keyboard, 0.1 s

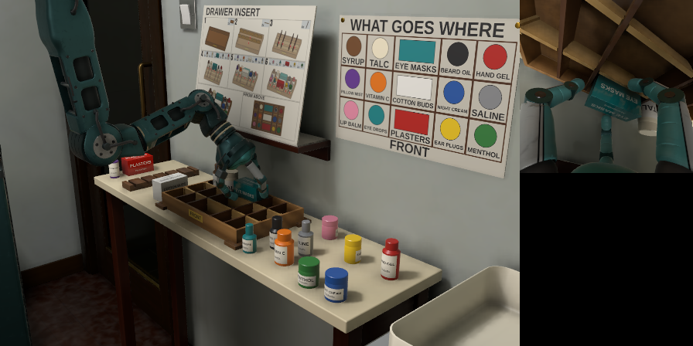R -27 451 1283, 32 90 29, -64 -2 77, 76, tips 0 -46 153, 39 23 152, -41 24 152. Base. Camera 1335, 0 31 95, 100 1 0

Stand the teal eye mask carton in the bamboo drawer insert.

> z13 index -3 -2 0
